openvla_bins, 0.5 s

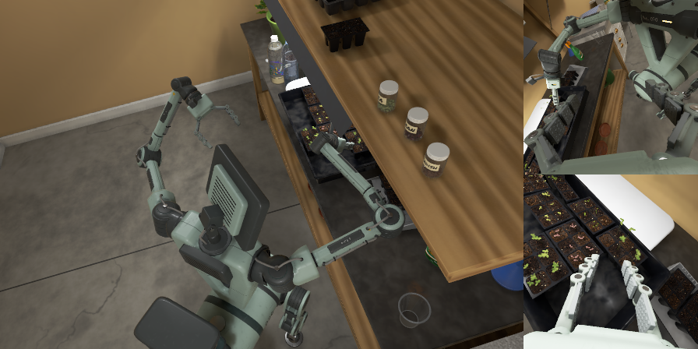R 318 -122 1528, 50 -7 86, 82 37 -44, 46. L -128 -134 1396, 64 77 -3, -77 64 -6, 116. Camera 1301, -12 -62 -77

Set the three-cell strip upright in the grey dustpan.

109 59 185 131 88 70 101 128 128 128 128 128 128 255
